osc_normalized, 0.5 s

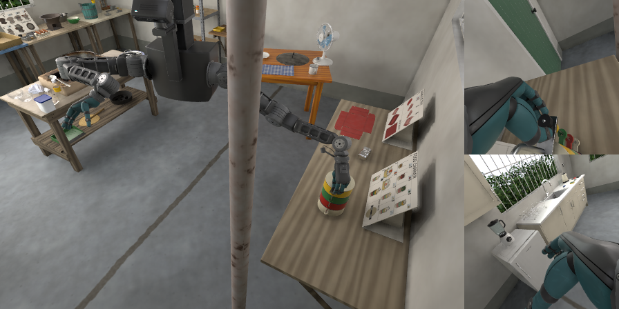R 504 -286 558, 81 17 -55, 13 -98 -12, 96, tips 15 -12 123, 21 106 124, 4 106 125, -13 107 122. L 289 847 233, 0 1 -100, -97 -26 -1, 22, tips 15 -26 125, 23 -64 126, 6 -62 126, -10 -43 56. Base. Camera 1248 593 1219, -72 -19 -66, -25 97 -1

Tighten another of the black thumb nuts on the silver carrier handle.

[0.000, 0.000, 0.000, 0.000, 0.000, 0.000, -1.00, 0.000, 0.000, 0.000, 0.000, 0.000, 0.000, 0.000, 0.000, 0.000, 0.000, 0.000, 0.000, 0.001, 0.002, -0.004, 0.001, 0.000, 0.042, 0.33, -0.001, 0.012, -0.002, 0.000, -0.039, -0.005, -0.004, -0.037, -0.002, 0.000, 0.020, 0.060, 0.000, 0.000, 0.000]
